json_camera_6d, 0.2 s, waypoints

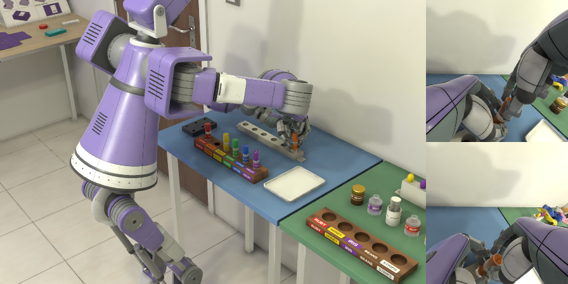R 287 -25 1908, 4 87 50, 97 9 -24, 21, tips 14 29 124, 24 65 125, 6 65 126, -10 43 56. L 288 6 1932, 26 86 -43, -96 17 -23, 15, tips 16 -29 124, 24 -59 125, 6 -59 125, -11 -43 55. Base. Camera 1868, -3 -86 -51
{"right": {"position": [0.287, -0.025, 1.908], "rotation": [0.253, -0.493, 0.833, 0.967, 0.093, -0.238], "gripper": 0.021, "thumb": [0.014, 0.029, 0.124], "index": [0.024, 0.065, 0.125], "middle": [0.006, 0.065, 0.126], "ring": [-0.010, 0.043, 0.056]}, "left": {"position": [0.288, 0.006, 1.932], "rotation": [0.122, -0.472, -0.873, -0.959, 0.172, -0.227], "gripper": 0.015, "thumb": [0.016, -0.029, 0.124], "index": [0.024, -0.059, 0.125], "middle": [0.006, -0.059, 0.125], "ring": [-0.011, -0.043, 0.055]}, "base": [0.000, 0.000, 0.000]}

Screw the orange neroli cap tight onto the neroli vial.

{"right": {"position": [0.288, -0.024, 1.907], "rotation": [-0.221, -0.486, 0.845, 0.974, -0.147, 0.170], "gripper": 0.022, "thumb": [0.014, 0.029, 0.124], "index": [0.024, 0.064, 0.125], "middle": [0.006, 0.065, 0.126], "ring": [-0.010, 0.043, 0.056]}, "left": {"position": [0.288, 0.006, 1.931], "rotation": [0.123, -0.472, -0.873, -0.959, 0.171, -0.228], "gripper": 0.000, "thumb": [0.016, -0.036, 0.123], "index": [0.024, -0.057, 0.124], "middle": [0.005, -0.054, 0.123], "ring": [-0.011, -0.043, 0.055]}, "base": [0.000, 0.000, 0.000]}
